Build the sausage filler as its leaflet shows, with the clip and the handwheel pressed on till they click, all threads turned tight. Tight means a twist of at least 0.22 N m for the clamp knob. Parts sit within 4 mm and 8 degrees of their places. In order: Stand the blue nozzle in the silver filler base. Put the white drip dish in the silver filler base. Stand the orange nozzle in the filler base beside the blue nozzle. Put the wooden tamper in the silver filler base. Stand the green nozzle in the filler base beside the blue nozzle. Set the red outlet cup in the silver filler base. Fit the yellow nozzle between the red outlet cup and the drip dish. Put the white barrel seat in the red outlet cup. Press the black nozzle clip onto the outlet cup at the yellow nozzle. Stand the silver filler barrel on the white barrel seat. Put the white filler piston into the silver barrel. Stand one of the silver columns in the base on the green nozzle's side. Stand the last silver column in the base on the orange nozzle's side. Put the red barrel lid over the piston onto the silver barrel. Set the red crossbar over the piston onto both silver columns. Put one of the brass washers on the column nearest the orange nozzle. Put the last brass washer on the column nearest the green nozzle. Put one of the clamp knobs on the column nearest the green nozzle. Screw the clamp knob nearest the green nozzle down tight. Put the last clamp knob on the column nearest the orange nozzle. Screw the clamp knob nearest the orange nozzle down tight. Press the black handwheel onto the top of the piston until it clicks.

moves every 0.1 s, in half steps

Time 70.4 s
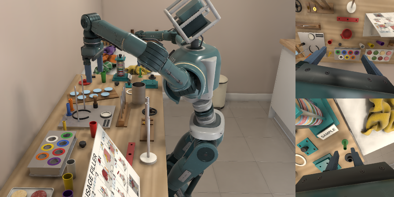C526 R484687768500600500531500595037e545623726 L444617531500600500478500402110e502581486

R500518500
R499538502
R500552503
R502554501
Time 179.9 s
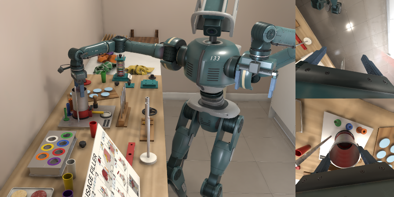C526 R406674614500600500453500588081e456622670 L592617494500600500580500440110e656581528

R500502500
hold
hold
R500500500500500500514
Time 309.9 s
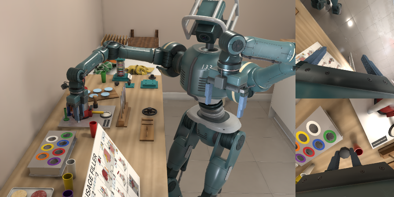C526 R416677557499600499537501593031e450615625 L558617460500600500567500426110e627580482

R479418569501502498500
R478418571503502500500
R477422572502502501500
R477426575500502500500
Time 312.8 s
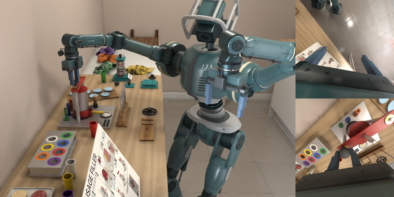C526 R406651595500600499541501591031e455611650 L558617460500600500567500426110e627580482

R500508503
R500508500
R500508500
R500508500
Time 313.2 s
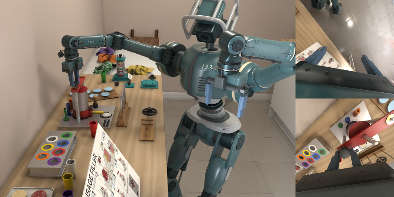C526 R405653595501600499541500591031e455611650 L558617460500600500567500426110e627580482

hold
hold
R500502500500544500500
R502502501502588501500
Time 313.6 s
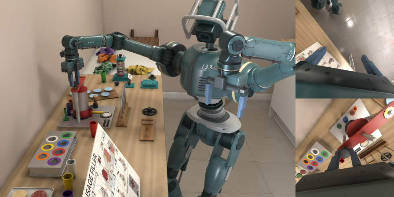C526 R405653595501600499559500581031e455611650 L558617460500600500567500426110e627580482

R502502501502604501500
R500502503500606500500
R500502503501606498500e503492500
R502502504503608500500
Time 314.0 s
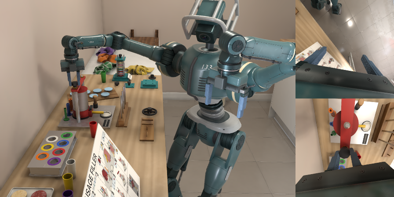C526 R405653594500600499599500516031e455611650 L558617460500600500567500426110e627580482

R503502502503608500500
R503502502501598498510
R505502504501564498500
hold
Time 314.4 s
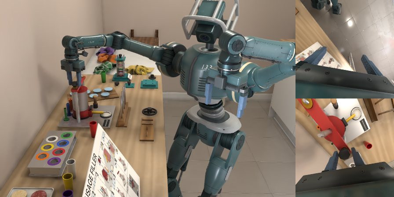C526 R406653595501600499592499460041e455611650 L558617461500600500567500426110e627581482

hold
R498500499500492500500
R500500500500456500500
R500500500500418500500
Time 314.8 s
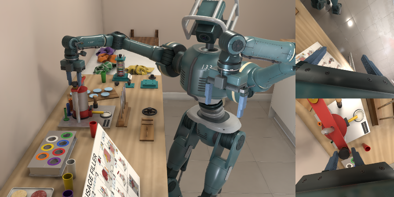C526 R406653595501600499598499481041e455611650 L558617460500600500567500426110e627580482

R500500500500400500500
R500500500500394500500e502496501
R500500500500392500500
R500498500498394499500
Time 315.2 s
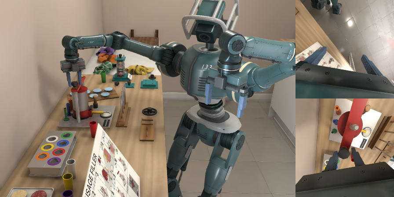C526 R406653595501600500583500556041e455611650 L558617460500600500567500426110e627580482

R499500502498394499500
R499502502499396502500
R500500500499396502500
R501498498498394499500
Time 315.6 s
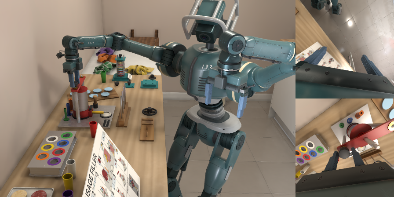C526 R406653595500600499520501598041e455612650 L558617460500600500567500426110e627580482

R500500500500394500500e502496501
R500502500500394500500
R500500500498394499500
R498500499498394499500
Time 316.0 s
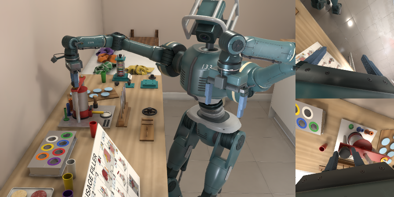C526 R406653595501600499445501583041e455612650 L558617460500600500567500426110e627580482

R500500500500394500500
R500500500500394500500
R500500500498394499500e502498501
R500500500498396499500
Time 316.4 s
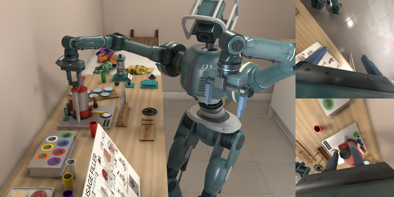C526 R405653595501600500402501520041e455613650 L558617460500600500567500426110e627580482

R500500500499394502500
R500500500499394502500
R500500500498394499500
R500500500498394499500
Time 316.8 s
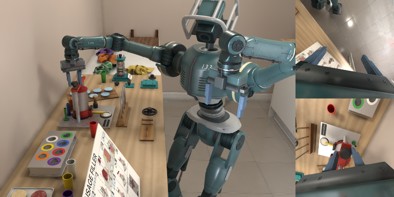C526 R406653595501600499417500445041e455613650 L558617460500600500567500426110e627580482

R500500500500394500500e502498501
R500500500500394500500
R500498500500394500500
R500500500500394500500
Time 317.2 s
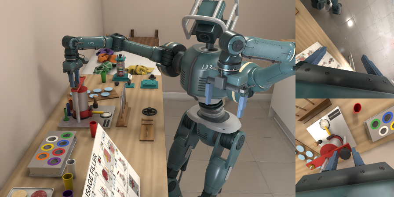C526 R406653595500600500480500402041e455614650 L558617460500600500567500426110e627580482

R500500500498394499500
R500500500498400499500e502496501
R500500500500438500500
hold
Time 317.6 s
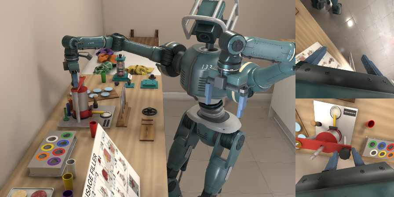C526 R406653595501600499536499407041e455613650 L558617460500600500567500426110e627580482

R500500500500496500500
hold
hold
R500500500500502500460
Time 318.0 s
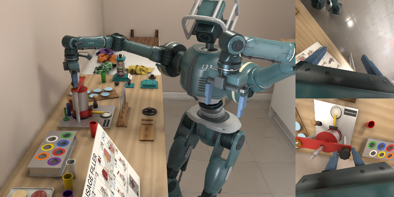C526 R406653595501600499537499407041e455613650 L558617460500600500567500426110e627580482

hold
hold
hold
R501500498500506500500
